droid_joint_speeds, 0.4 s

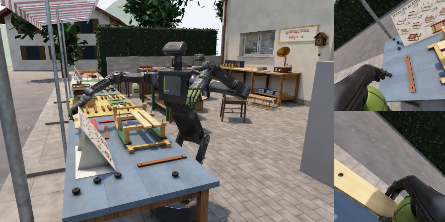R joints 95 56 -115 65 71 -44 52, 620 -492 104, 2 -2 -100, 89 -46 3, 39, tips 14 16 124, 24 71 125, 6 71 125, -10 41 58, -21 40 52. L joints 18 82 17 122 85 -90 26, 383 383 311, 0 0 -100, -100 9 0, 96, tips 15 12 123, 21 -106 124, 4 -106 125, -13 -107 122, -28 -104 102. Torso joints 454. Base. Camera 1470 1064 592, -75 -61 -25, -63 78 0

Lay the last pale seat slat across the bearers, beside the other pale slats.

[0.46, 0.13, 0.04, 0.61, -0.13, -0.55, 0.26, 0.74, 0.000, 0.000, 0.000, 0.000, 0.000, 0.000, 0.000, 0.000, 0.000, -0.002, 0.002, -0.001, -0.001, 0.002, -0.002, -0.01, -0.01, 0.01, 0.00, -0.01, -0.01, 0.00, 0.00, 0.000, 0.000, 0.000, 0.000, 0.000, 0.000, 0.000, 0.000, 0.000, 0.000, 0.000, 0.000, 0.000, 0.000, 0.000, 0.003, 0.000, 0.000, 0.000]
